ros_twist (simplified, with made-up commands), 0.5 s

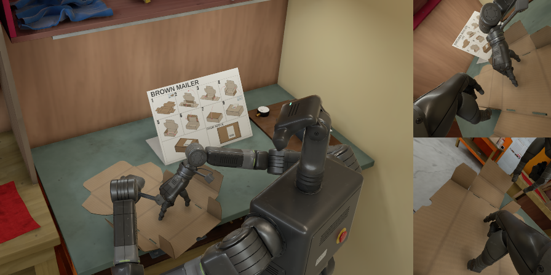R 478 -5 863, 1 0 -100, 18 98 0, 69, tips 15 -10 122, 15 104 124, 6 43 74, -9 40 66, -21 39 59. L 515 136 985, 26 -5 -97, -51 84 -18, 24, tips 15 -18 125, 15 -70 126, 6 -44 74, -9 -40 66, -21 -39 60. Base. Camera -401 859 2097, 52 -61 -59, -75 -67 3

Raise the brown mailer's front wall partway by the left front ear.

right_twist: {linear: {x: -0.001, y: 0.000, z: 0.000}, angular: {x: 0.00, y: 0.00, z: 0.00}}
right_gripper: {position: 0.054}
right_thumb: {thumb_x: 0.000, thumb_y: 0.000, thumb_z: 0.000}
right_index: {index_x: 0.000, index_y: 0.000, index_z: 0.000}
right_middle: {middle_x: 0.000, middle_y: 0.000, middle_z: 0.000}
right_ring: {ring_x: 0.000, ring_y: 0.000, ring_z: 0.000}
right_little: {little_x: 0.000, little_y: 0.000, little_z: 0.000}
left_twist: {linear: {x: -0.161, y: 0.000, z: -0.001}, angular: {x: 0.17, y: -0.25, z: -0.30}}
left_gripper: {position: 0.013}
left_thumb: {thumb_x: 0.001, thumb_y: -0.014, thumb_z: -0.002}
left_index: {index_x: 0.001, index_y: 0.013, index_z: -0.001}
left_middle: {middle_x: 0.000, middle_y: 0.000, middle_z: 0.000}
left_ring: {ring_x: 0.000, ring_y: 0.000, ring_z: -0.002}
left_little: {little_x: 0.000, little_y: 0.000, little_z: 0.000}
cmd_vel: {linear: {x: 0.000, y: 0.000}, angular: {z: 0.000}}
